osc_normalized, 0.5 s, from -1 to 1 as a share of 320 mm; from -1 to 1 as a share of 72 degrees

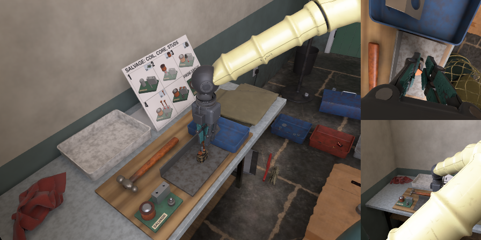R 687 -3 109, 1 0 -100, -88 -47 -1, 15. Camera 100 297 718, 74 -26 -62, -39 -92 -8

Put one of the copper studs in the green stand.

[-0.086, 0.187, 0.139, 0.000, 0.000, 0.000, 1.00]
